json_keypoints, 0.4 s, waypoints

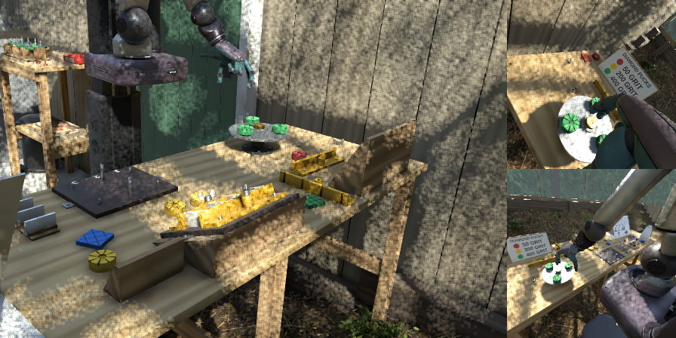R 337 214 211, 0 0 -100, 84 54 0, 89, tips 15 -5 124, 24 99 125, 6 99 125, -10 40 65, -21 39 59. Base. Camera 1491 -846 501, -65 67 -36, 70 72 7
{"arm": {"points": [336.4, 214.2, 331.2, 291.0, 185.0, 211.0, 382.7, 243.4, 211.3], "thumb": [15.4, -5.0, 124.1], "index": [23.8, 98.6, 125.4], "middle": [6.0, 98.7, 125.4], "ring": [-9.9, 40.2, 65.5], "little": [-21.4, 38.7, 59.2]}, "base": [0.0, 0.0, 0.000]}

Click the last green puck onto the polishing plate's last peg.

{"arm": {"points": [336.2, 213.2, 332.3, 290.5, 183.9, 212.3, 382.2, 242.3, 212.4], "thumb": [15.5, -5.5, 123.9], "index": [23.9, 98.6, 125.5], "middle": [6.0, 98.8, 125.3], "ring": [-9.9, 40.2, 65.7], "little": [-21.0, 38.8, 58.9]}, "base": [0.1, 0.0, 0.000]}
